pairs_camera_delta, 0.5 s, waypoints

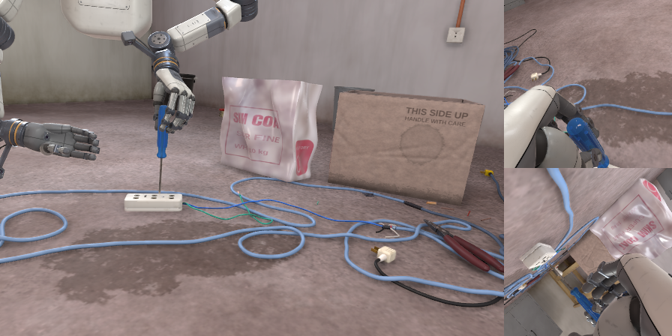R -393 -35 808, 83 18 -53, 52 9 85, 50, tips 15 14 124, 21 79 125, 4 79 125, -12 80 122, -27 82 109. L -202 -96 795, -25 97 -5, -76 -16 62, 11, tips 13 -34 123, 20 -58 126, 5 -62 125, -13 -52 122, -28 -55 109. Camera 329, 7 -96 -26

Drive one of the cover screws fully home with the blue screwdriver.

R: position x=+0 y=+0 z=+0 rotation rx=+0.4 ry=+0.3 rz=+0.0 grip=-1 thumb thumb_x=+0 thumb_y=+0 thumb_z=+0 index index_x=+0 index_y=+0 index_z=+0 middle middle_x=+0 middle_y=+0 middle_z=+0 ring ring_x=+0 ring_y=+0 ring_z=+0 | L: position x=+4 y=+4 z=-5 rotation rx=+3.8 ry=-56.2 rz=-16.2 grip=-11 thumb thumb_x=+5 thumb_y=-30 thumb_z=-13 index index_x=-1 index_y=+16 index_z=-7 middle middle_x=-1 middle_y=+16 middle_z=-7 ring ring_x=+0 ring_y=+0 ring_z=+0 little little_x=+0 little_y=-1 little_z=+0
